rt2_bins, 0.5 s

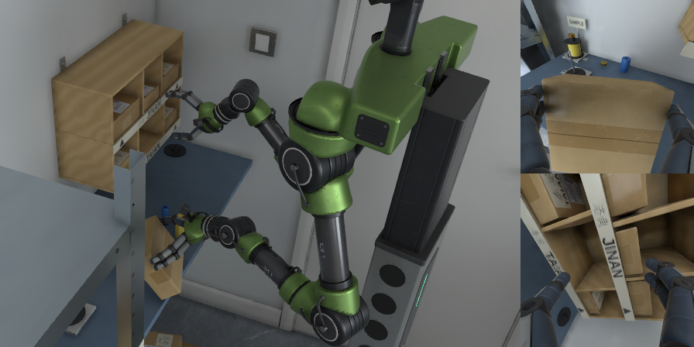R 642 -82 329, 96 14 -22, 24 -14 96, 107, tips 0 -63 145, 12 61 147, -12 61 147. L 477 220 143, 74 51 -44, 56 -83 -3, 126, tips 0 88 136, 12 -88 138, -12 -88 138. Base. Camera -300 1294 1320, 35 -74 -57, -86 -49 11

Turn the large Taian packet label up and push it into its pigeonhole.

0 124 128 125 173 153 109 38 128 128 128 128 128 128 128 128 128 130 120 156 141 127 117 0 128 128 128 128 128 128 128 128 128 128 128 128
